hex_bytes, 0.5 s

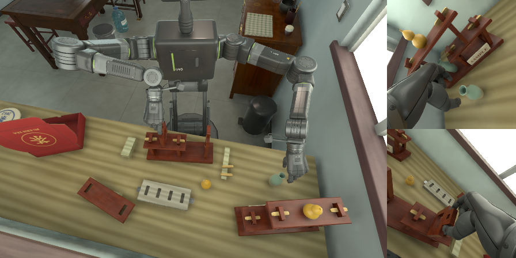R -145 690 420, 0 100 0, -7 0 -100, 24, tips 15 19 124, 15 72 125, 7 45 63, -10 43 56, -22 42 50. L 395 785 247, 17 99 0, -1 1 100, 32, tips 15 -15 124, 15 -80 125, 7 -44 74, -10 -40 66, -22 -40 59. Base. Camera 947, -1 86 51, 100 1 0

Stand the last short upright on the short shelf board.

8037F987D800800800E86800800800800800800800800800800800800800800800800800800800800800A37800800800800800800800800800800800800800800800800800800
